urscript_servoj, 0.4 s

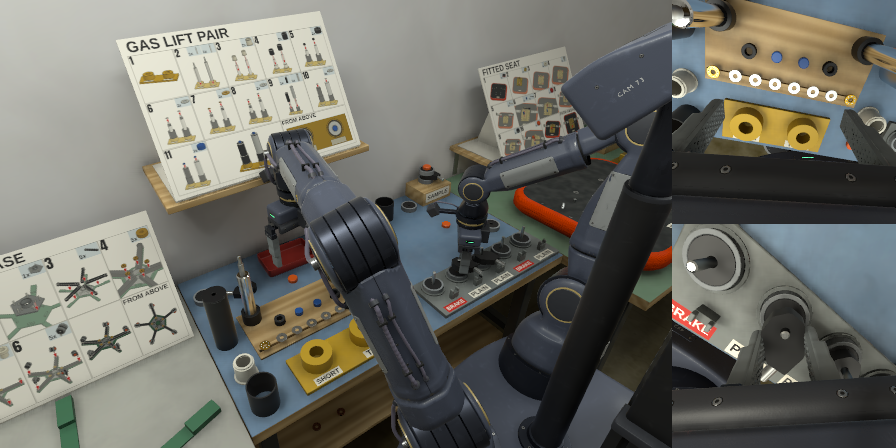R joints -7 2 5 126 -23 59 -13, 316 -204 816, 0 0 -100, 61 -79 0, 35. L joints -20 22 -1 76 -19 89 20, 475 161 963, 0 0 -100, 0 -100 0, 110. Torso joints 333. Base. Camera -136 539 1507, 65 -51 -56, -63 -77 -4
servoj([-0.1164, 0.0386, 0.0843, 2.1922, -0.4098, 1.0232, -0.2238]) # right
rq_move(173) # right
servoj([-0.3433, 0.3874, -0.0180, 1.3209, -0.3245, 1.5510, 0.3523]) # left
rq_move(0) # left
set_torso([0.333])
set_base([0.000, 0.000, 0.0000])

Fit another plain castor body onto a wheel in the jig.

servoj([-0.1069, 0.0675, 0.0746, 2.2197, -0.4293, 0.9656, -0.2192]) # right
rq_move(143) # right
set_base([0.000, 0.000, 0.0001])
